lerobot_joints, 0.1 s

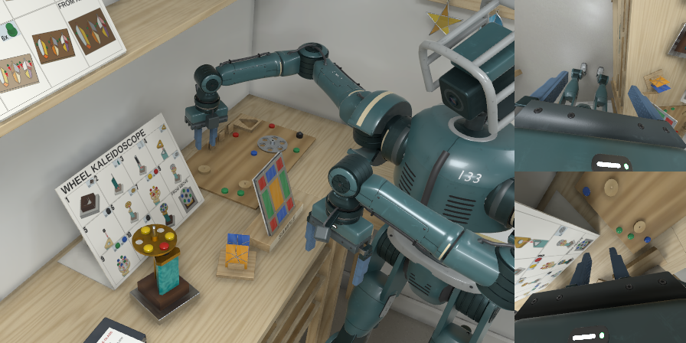R joints 78 114 -83 93 92 -85 83, 221 -651 207, 0 -4 -100, -97 22 -1, 33. L joints 103 9 -81 87 -77 102 -99, 415 -31 339, 0 0 -100, 0 -100 0, 110. Torso joints 454. Base. Camera 1119 415 1145, -58 -55 -60, -72 69 6
{"right_j1.pos": 77.9, "right_j2.pos": 113.5, "right_j3.pos": -82.6, "right_j4.pos": 93.3, "right_j5.pos": 92.4, "right_j6.pos": -85.4, "right_j7.pos": 83.1, "right_grip.pos": 30, "left_j1.pos": 103.0, "left_j2.pos": 8.5, "left_j3.pos": -80.7, "left_j4.pos": 87.3, "left_j5.pos": -77.4, "left_j6.pos": 101.6, "left_j7.pos": -98.9, "left_grip.pos": 100, "t1.pos": 454.3, "forward.pos": 0.0, "left.pos": 0.0, "turn_left.pos": 0.0}

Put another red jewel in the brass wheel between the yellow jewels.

{"right_j1.pos": 76.5, "right_j2.pos": 119.3, "right_j3.pos": -87.1, "right_j4.pos": 93.0, "right_j5.pos": 89.9, "right_j6.pos": -79.1, "right_j7.pos": 75.0, "right_grip.pos": 30, "left_j1.pos": 103.0, "left_j2.pos": 8.5, "left_j3.pos": -80.7, "left_j4.pos": 87.3, "left_j5.pos": -77.4, "left_j6.pos": 101.6, "left_j7.pos": -98.9, "left_grip.pos": 100, "t1.pos": 454.2, "forward.pos": 0.0, "left.pos": 0.0, "turn_left.pos": 0.0}
